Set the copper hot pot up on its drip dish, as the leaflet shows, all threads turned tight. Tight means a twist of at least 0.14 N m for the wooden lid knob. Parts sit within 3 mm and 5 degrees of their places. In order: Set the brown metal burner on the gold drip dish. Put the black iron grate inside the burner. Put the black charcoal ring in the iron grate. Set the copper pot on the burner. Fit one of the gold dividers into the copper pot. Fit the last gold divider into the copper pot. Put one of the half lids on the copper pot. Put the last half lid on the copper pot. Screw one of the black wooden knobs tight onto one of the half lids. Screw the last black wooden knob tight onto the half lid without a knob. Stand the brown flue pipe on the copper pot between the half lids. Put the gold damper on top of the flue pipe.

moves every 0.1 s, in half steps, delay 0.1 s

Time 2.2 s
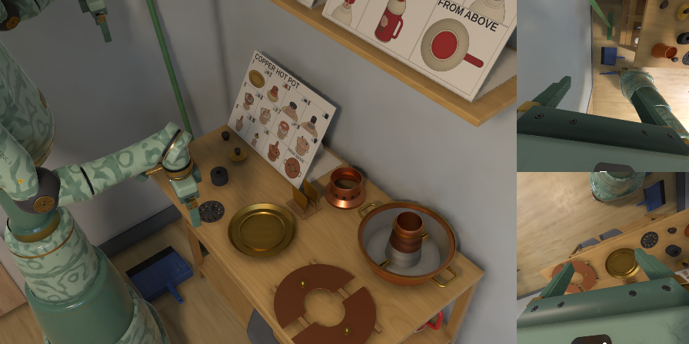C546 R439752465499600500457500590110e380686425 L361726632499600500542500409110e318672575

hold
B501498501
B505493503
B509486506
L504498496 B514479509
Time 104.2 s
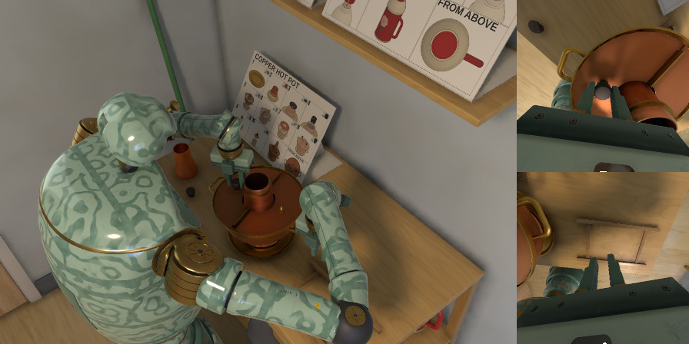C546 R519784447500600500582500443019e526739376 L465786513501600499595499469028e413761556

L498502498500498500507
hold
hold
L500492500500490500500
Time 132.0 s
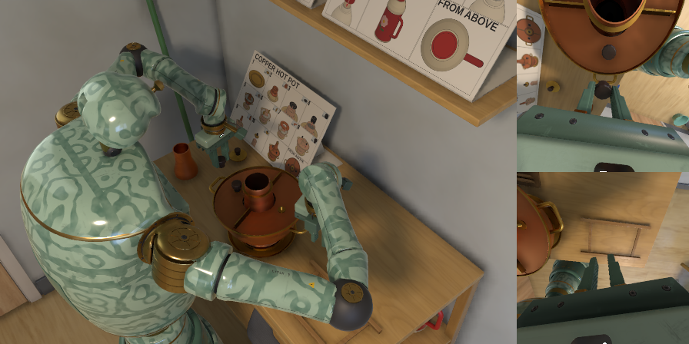C546 R519770447500600500582500443019e524719375 L457769521499600500438499422028e400711569

L568462452498402500500
L568474454500402498500
L566484453500402498500
L566492453498402500500
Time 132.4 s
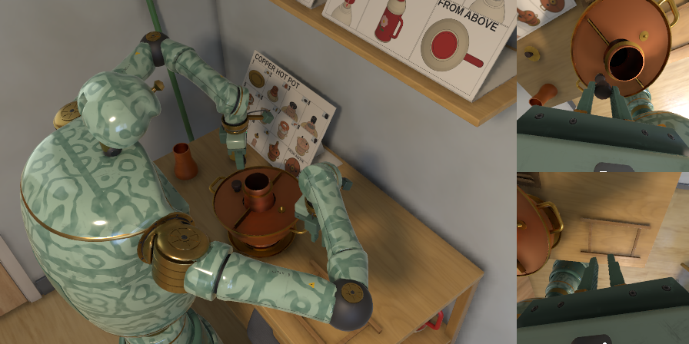C546 R519770447500600500582500443019e524719375 L472762511500600500509500400028e418698562

L564498455498402500500
L563500457500402498500
L564506455500406498500e553484446
L561516457498412498500
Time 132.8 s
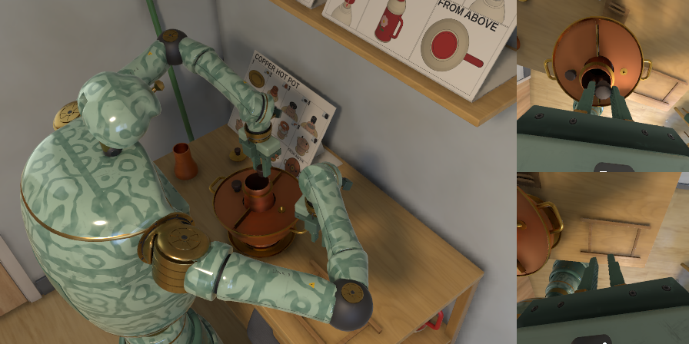C546 R519770447500600500582500443019e524719375 L487761501499600500574501433028e433690550

L551540464498430498500
L537560474500448498500
L522558486500468498500
L511542493498484498500
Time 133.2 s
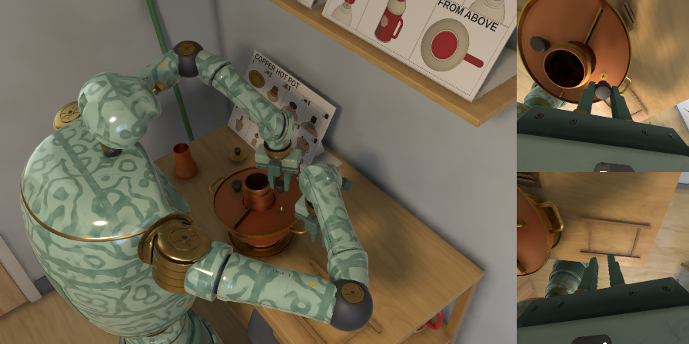C546 R519770447500600500582500443019e524719375 L497771494500600500597500475028e443692538

L502524496498492500500
hold
hold
hold
hold
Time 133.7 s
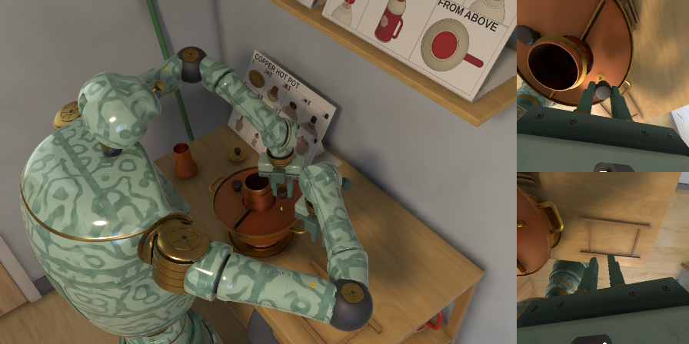C546 R519770447500600500582500443019e524719375 L498775493500600499598500480028e445696537

hold
L494518497500500498500
L493534493
L493534493
L495528495
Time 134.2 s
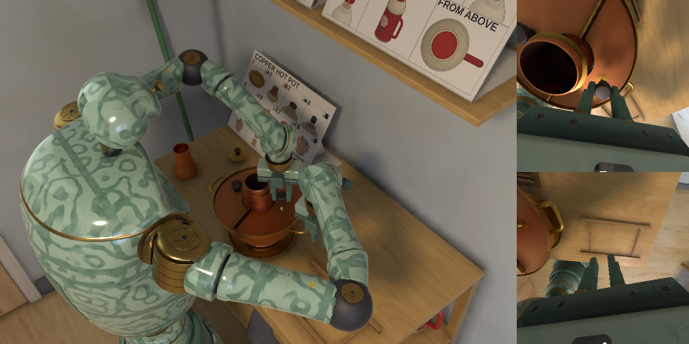C546 R519770447500600500582500443019e524719375 L497780492501600500598499480028e445698537

L496522498
L498518500
hold
L500502500
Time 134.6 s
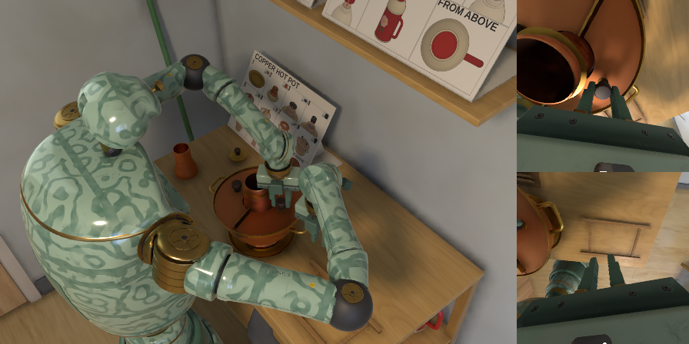C546 R519770447500600500582500443019e524719375 L496785492501600499598499480028e445701537

hold
hold
L500504502500500498504
L500506502
L498504500
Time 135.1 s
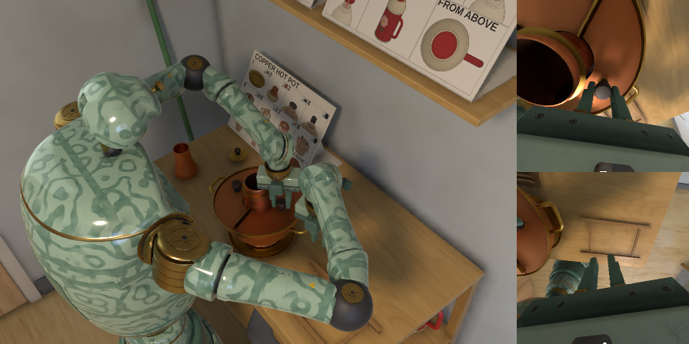C546 R519770447500600500582500443019e524719375 L496786492501600499598499480028e445702537

L498502500500508500500
L498502500500548500500
L498502500500590498500
L498502500502608498500
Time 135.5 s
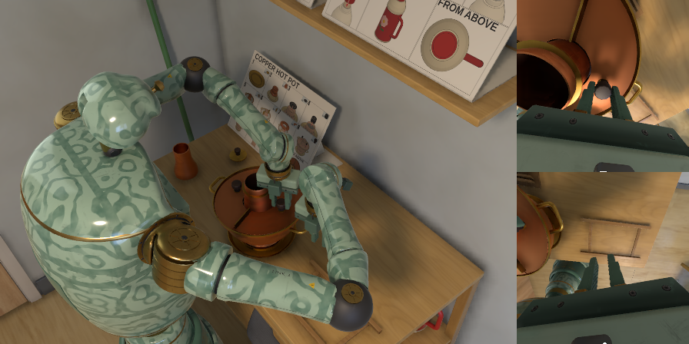C546 R519770447500600500582500443019e524719375 L496786492501600500590499457028e445703537

L498502500502614498500
L498502498502614500500
L498502498502614500500
L498502500502614498500
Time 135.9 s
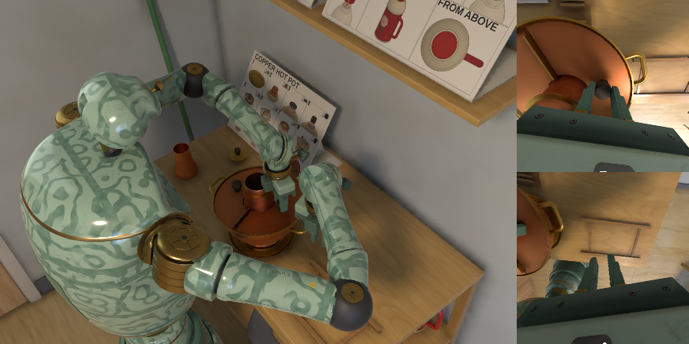C546 R519770447500600500582500443019e524719375 L496786492501600500527499404028e444710539

L498502500502614498500
L498502500502614500500
L498502500504612500500
L498502500504612498500
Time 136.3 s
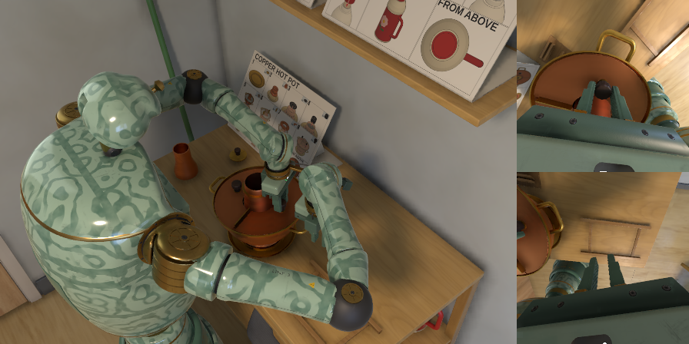C546 R519770447500600500582500443019e524719375 L496786492501600499445500417028e442715540

L498502500502614498500
L500502500502614498500
L500502500502614498500
L500502500502612498500
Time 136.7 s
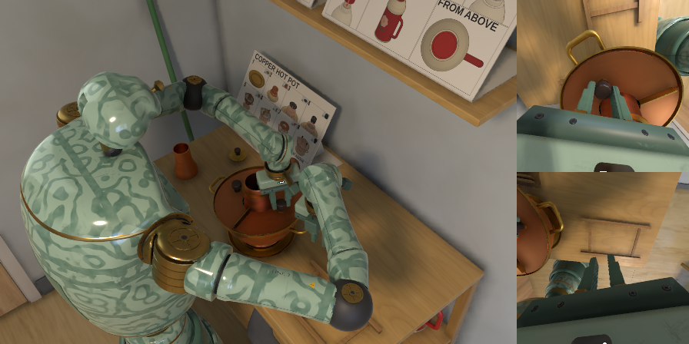C546 R519770447500600500582500443019e524719375 L496786492500600499401500487028e442721540

L500502500502612496500
L500502500500612496500
L498502500500614498500
L498502500502612498500
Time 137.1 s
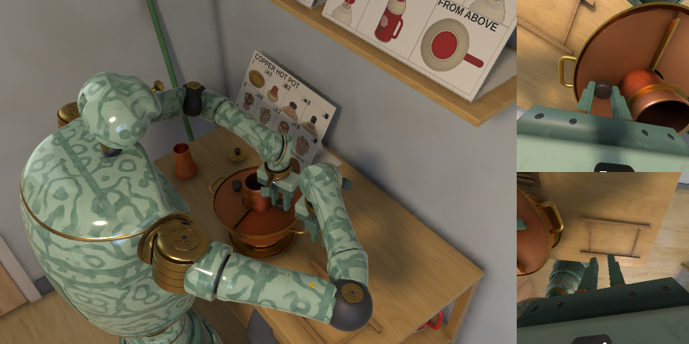C546 R519770447500600500582500443019e524719375 L496786492501600499426501567028e441725539

L500502500502612498500
L500502500502612498500
L500502500502612498500
L498502500502614498500
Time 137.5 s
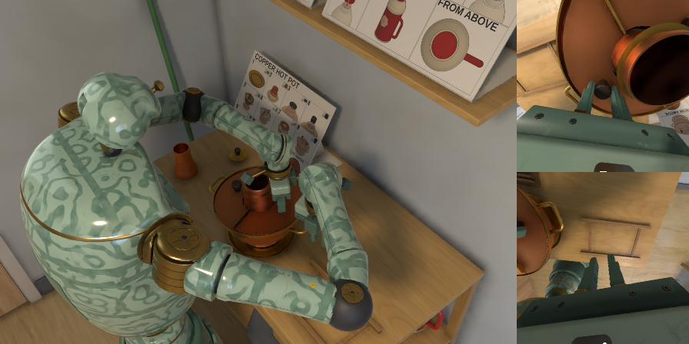C546 R519770447500600500582500443019e524719375 L496786492501600499502501600028e439730539

L498502502502612498500
L500502502504612498500
L500502500504606498500
L500500500502580498500e497520492
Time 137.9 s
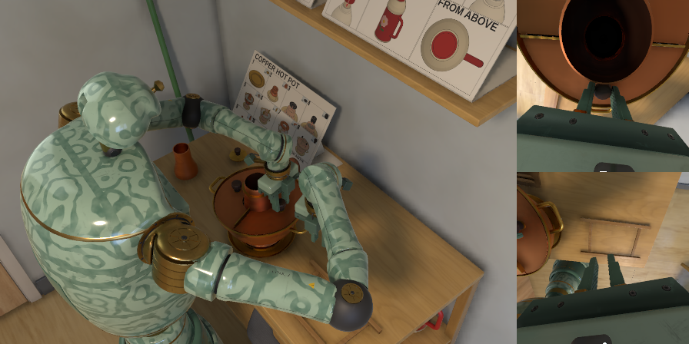C546 R519770447500600500582500443019e524719375 L496786492501600499577500564028e438734538

L500500500502550500500
L500500500502536498500
L500500498500534498500e492532485
L500498496500536498500e479594439
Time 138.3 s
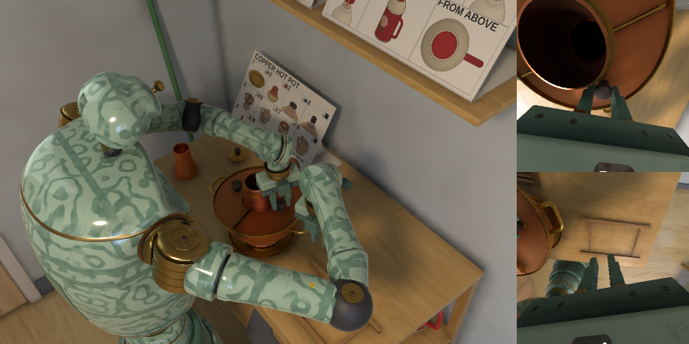C546 R519770447500600500582500443019e524719375 L496786492501600500596499529028e438737536

L500500500502534500500e470628392
L497504506502524500500e476596398
L498504504
hold
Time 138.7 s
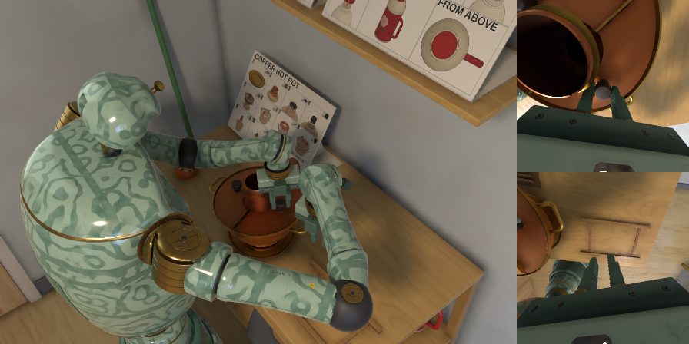C546 R519770447500600500582500443019e524719375 L496786491501600499600499508028e433757519

hold
hold
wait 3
L500502502502500500510
L500502502502500500507
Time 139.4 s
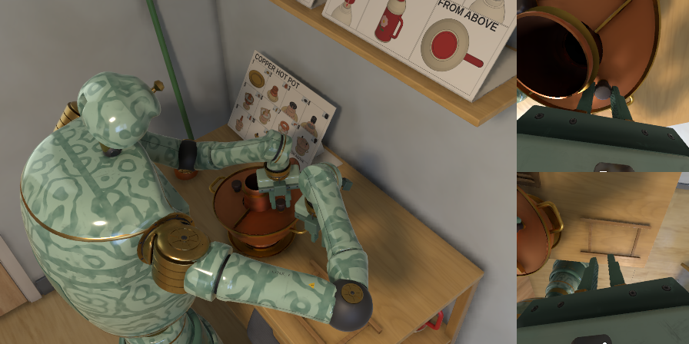C546 R519770447500600500582500443019e524719375 L496786492501600499600499508029e433758518

hold
hold
L498490498498486498500
L500478498498464500500e512470538
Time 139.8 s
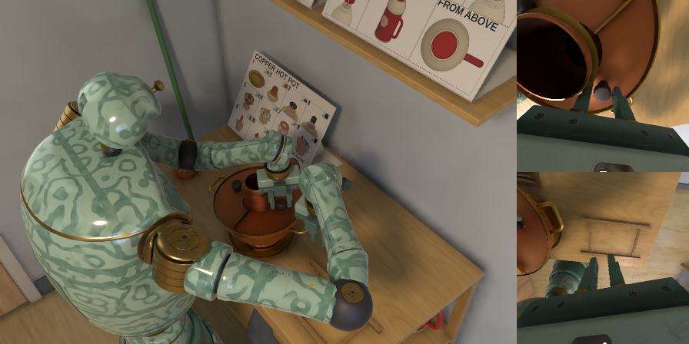C546 R519770447500600500582500443019e524719375 L496786492501600500600499509035e433758518

L500476500500438500500e516450554
L500488502500410502500
L498496502498394502500
L498498500496390500500
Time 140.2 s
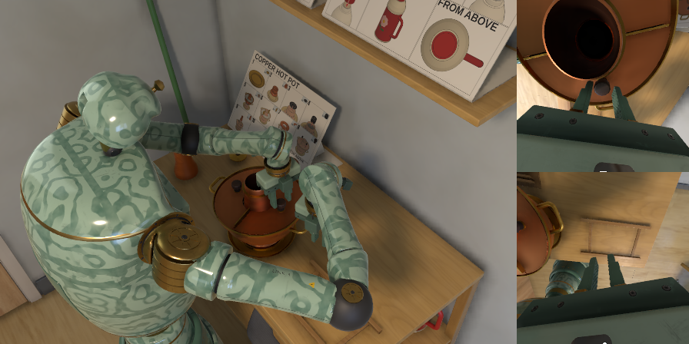C546 R519770447500600500582500443019e524719375 L496783492501600500581499559035e436750526

L500498500498390500500e502482518
L500498500498390500500
L498498500498390500500
L498498500498390500500e502482514
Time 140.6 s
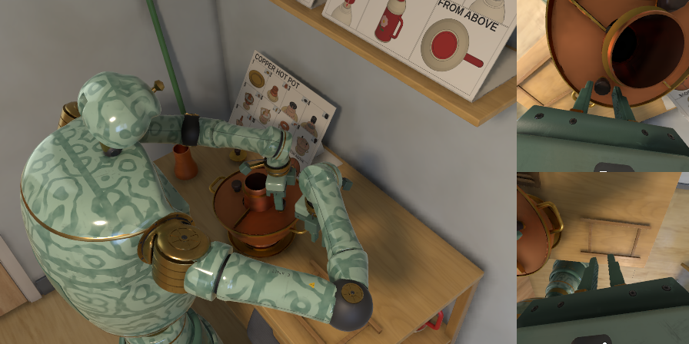C546 R519770447500600500582500443019e524719375 L496783492502600500509500600035e436745531

L498500500498390502500
L500500500498390502500
L498500500498390502500e503482512
L496498500498390500500
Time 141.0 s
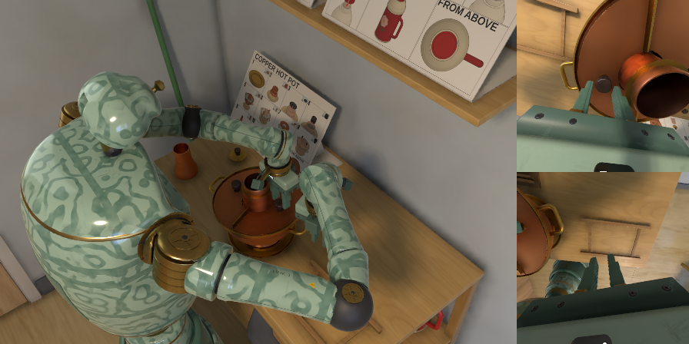C546 R519770447500600500582500443019e524719375 L496783492501600500432501573035e437740534

L496498500498390500500
L498498500498390500500e503482510
L498500500498390502500
L496500498498390502500
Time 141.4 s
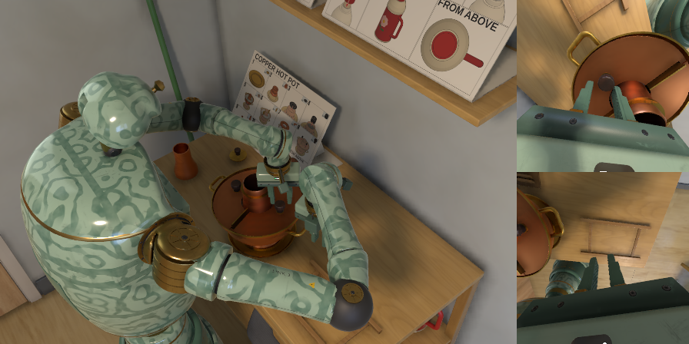C546 R519770447500600500582500443019e524719375 L496783492501600500400501498035e438736536

L500500498498390500500
L502500500498388500500e501484506
L502500500498390500500
L502498502498390500500
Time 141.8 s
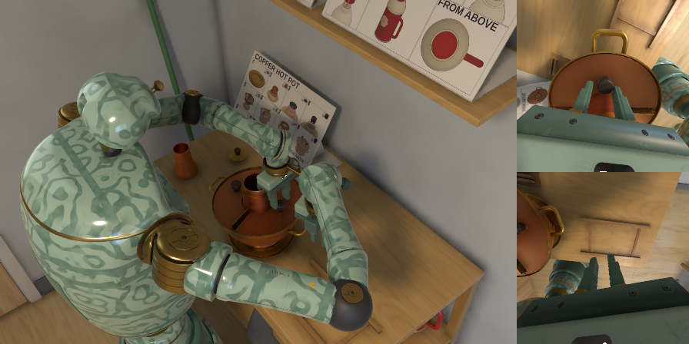C546 R519770447500600500582500443019e524719375 L496783492501600500435501424036e439732538

L500498502498390500500
L500498500498390500500
L502500500498390500500e504484504
L502500502498390502500
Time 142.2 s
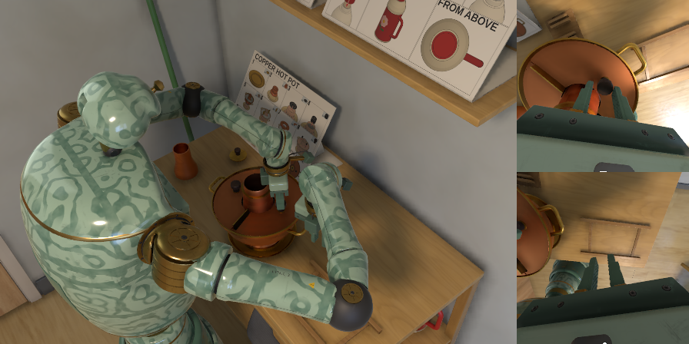C546 R519770447500600500582500443019e524719375 L496783492501600500513500401035e440726540

L500498502498390502500
L498498500498390500500
L496500500498390500500e502480504
L494498499498390500500
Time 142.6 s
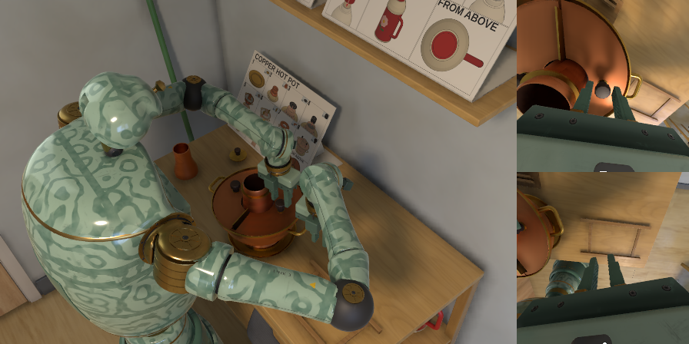C546 R519770447500600500582500443019e524719375 L497783493501600500583499444035e441721541

L496498500498404500500
L496500498498430502500
L495500491498448502500e511446495
L491498489498454502500e525376475
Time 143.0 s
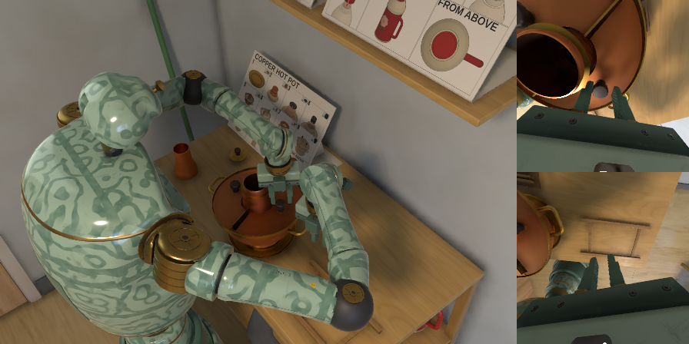C546 R519770447500600500582500443019e524719375 L496783493501600499600499505035e442717541

L495498495500454502500e531340443
L500508502500450500500e530360419
L502520504500448500500e523402410
L502516504500464500500e516450433
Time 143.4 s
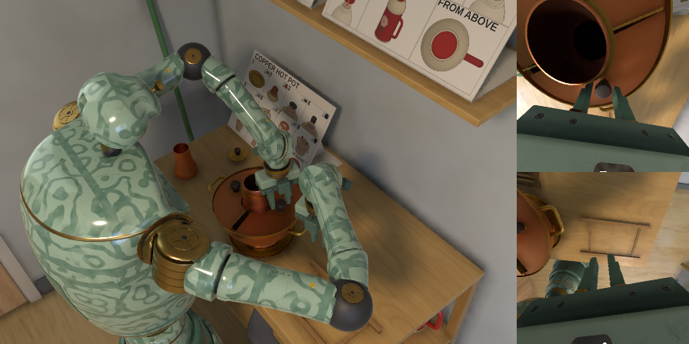C546 R519770447500600500582500443019e524719375 L496785492501600500591499541035e447689530

Le505482472
hold
hold
hold
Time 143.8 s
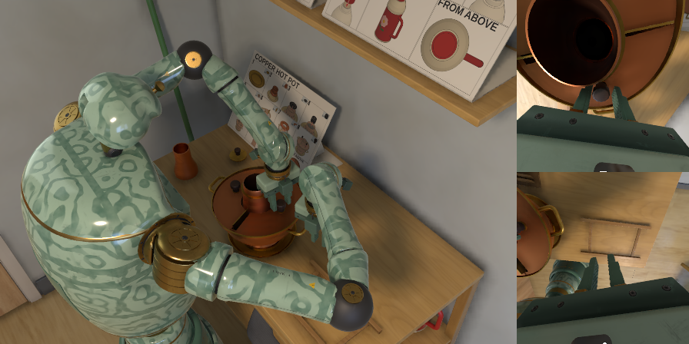C546 R519770447500600500582500443019e524719375 L496786493501600500586499551035e450682521

L498500500500500500500
L500500500
hold
L498500498500500500494
L498500500
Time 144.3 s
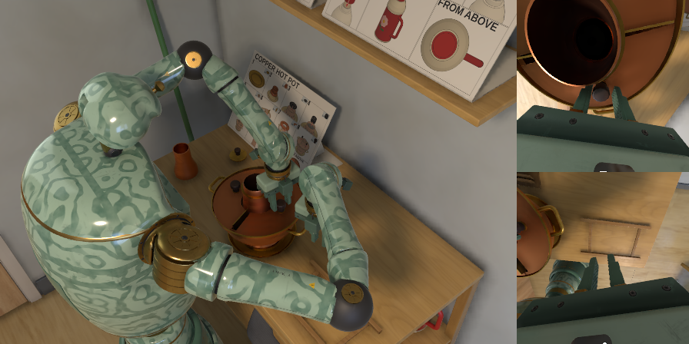C546 R519770447500600500582500443019e524719375 L496786493501600500586499551035e450682521

hold
L500498500500500500494
hold
hold
L500498500500504498500
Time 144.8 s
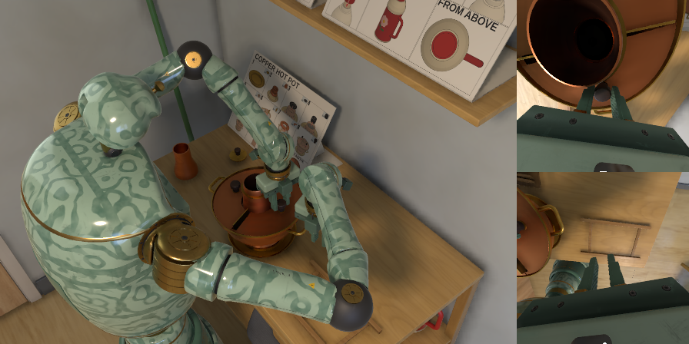C546 R519770447500600500582500443019e524719375 L496786493501600500586500551028e450682521

L500498500500540498494
L500498498500588498500
L500500498502612500500
L500500498502616498500
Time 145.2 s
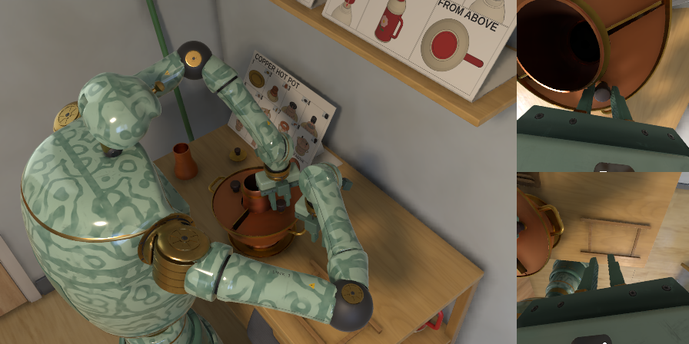C546 R519770447500600500582500443019e524719375 L496786493501600499598499520028e449685525

L502500496500616498500
L500500496500616498500e495534524
L500500496502618498500
L501500494502618498500
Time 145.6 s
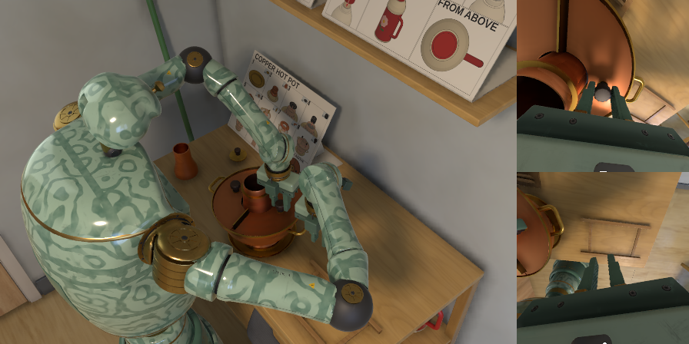C546 R519770447500600500582500443019e524719375 L496786492501600499577499436028e448693531

L500498496500616498500
L500498498500618498500
L500500498502618498500
L498500496502618498500e497526506
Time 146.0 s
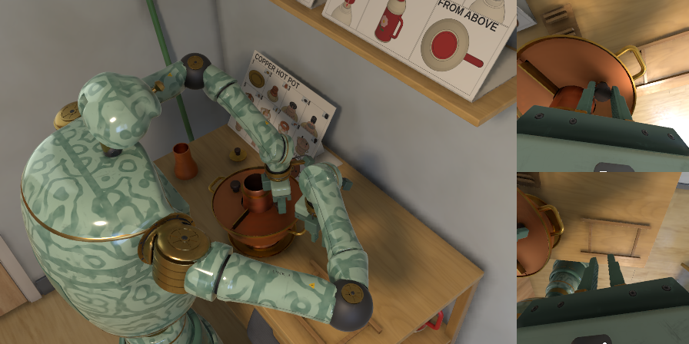C546 R519770447500600500582500443019e524719375 L496786491501600499498499400028e446701536

L498498496502616498500
L498498498502616498500
L496500498502618498500
L496500498502618498500
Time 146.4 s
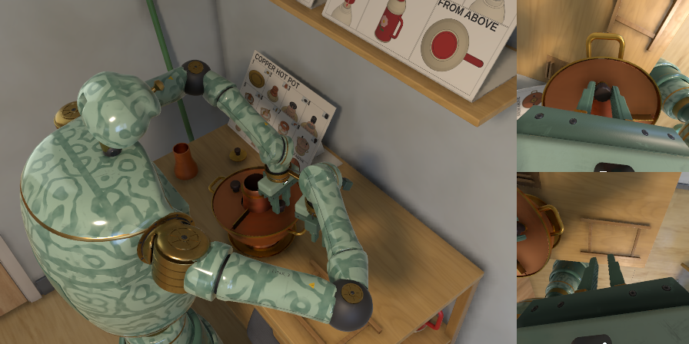C546 R519770447500600500582500443019e524719375 L496786490501600499421500439028e445707537

L498500500502618496500
L498500500502618496500
L498500502502616498500
L498500502502616498500
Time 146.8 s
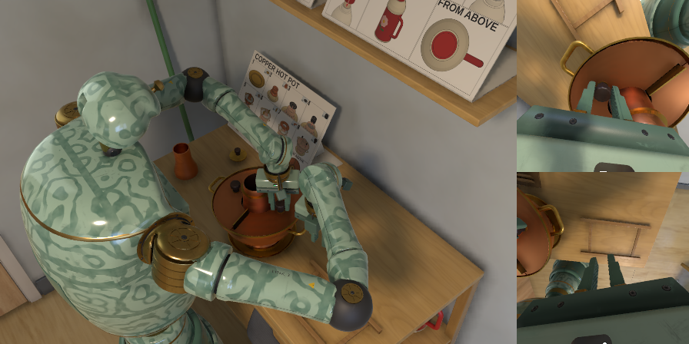C546 R519770447500600500582500443019e524719375 L495786490501600499403501525028e443714539

L498500502500618498500
L498500502500618498500
L500500502502616498500e494518503
L500500502502618498500
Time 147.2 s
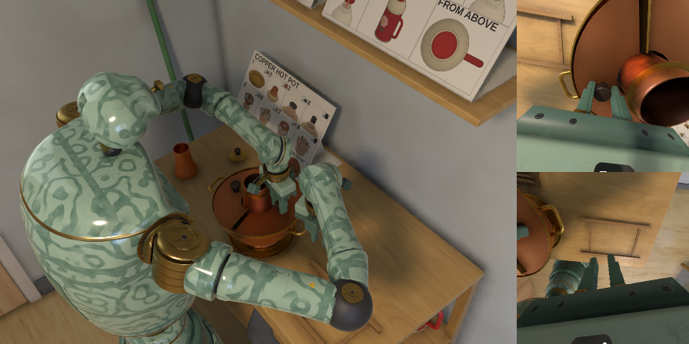C546 R519770447500600500582500443019e524719375 L495786491501600500459501591028e442719540

L502500502500618498500
L502500502500616498500
L502500502502618498500
L504500502502616498500
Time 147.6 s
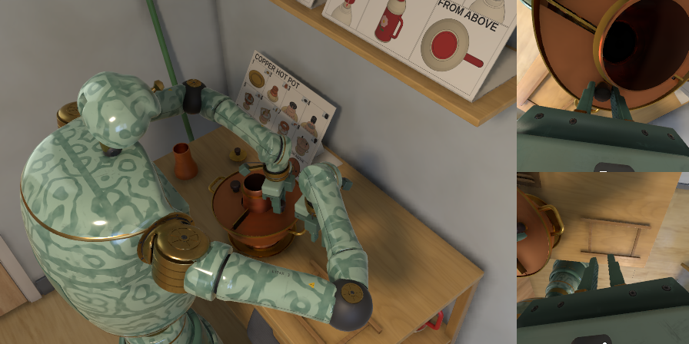C546 R519770447500600500582500443019e524719375 L495786491501600500545500589028e441724540

L502500500500588498500
L502500500500554498500
L502500500500536500500
L502500498502534500500e493536489
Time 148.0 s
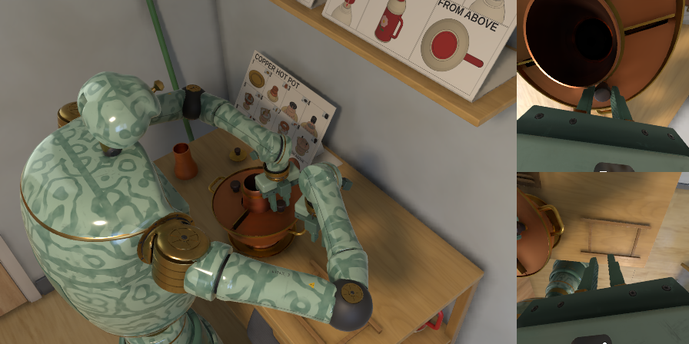C546 R519770447500600500582500443019e524719375 L495787492501600499591499542028e440728539

L503498494500534498500e479606457
L502498496500534498500e464656409
L502502502500532498500e464646377
L500506504502520498500e475588402
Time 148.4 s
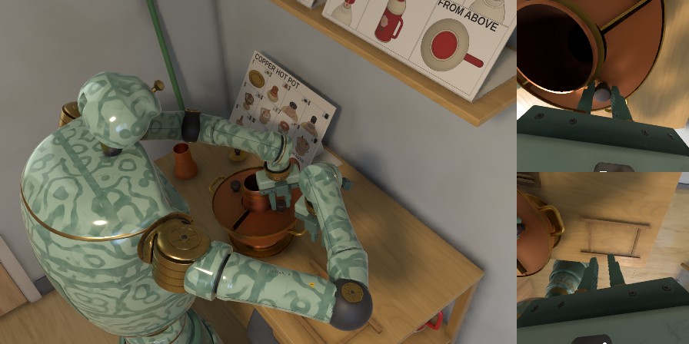C546 R519770447500600500582500443019e524719375 L496786491501600499599500517028e436747529

hold
L500502502
hold
hold
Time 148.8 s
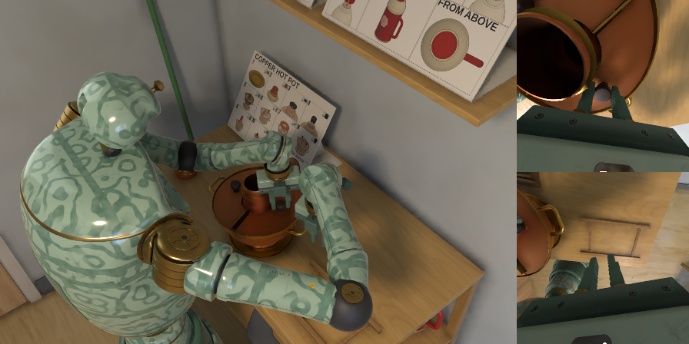C546 R519770447500600500582500443019e524719375 L496787492501600499600499508028e433758517

hold
hold
L500500500500500500510
L500500500500500500507
hold
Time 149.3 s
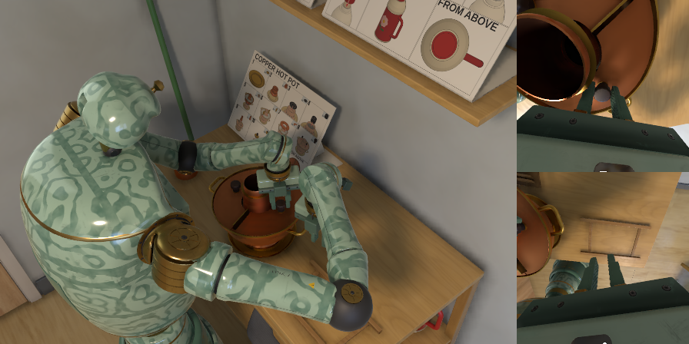C546 R519770447500600500582500443019e524719375 L496787492501600499600499508030e433758517

hold
L498494500500494498500
L498482500500472498500e508478531
L500476500498446500500e516454554
